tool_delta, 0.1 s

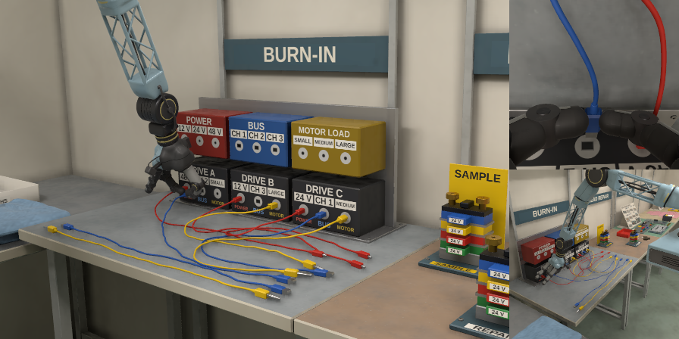R -203 431 1785, 19 92 33, -77 -7 64, 8, tips 0 -17 158, 30 121 160, 0 14 159, -30 126 155. Camera 1330, -1 20 98, 100 3 0

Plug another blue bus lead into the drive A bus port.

R496499501500500500492t500517489i500500500m500473482r500500500
